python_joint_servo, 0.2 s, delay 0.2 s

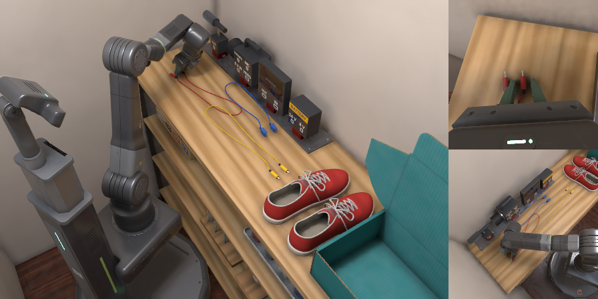R joints -14 27 72 30 73 -77, 564 172 15, 5 50 -87, 99 -11 0, 31. Torso joints 249. Camera -485 -849 1110, 54 42 -73, 59 -81 -3
arm.servo_j([-0.238, 0.467, 1.258, 0.516, 1.268, -1.347])
arm.gripper.move(0.031)
torso.move(0.249)

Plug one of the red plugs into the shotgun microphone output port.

arm.gripper.move(0.000)
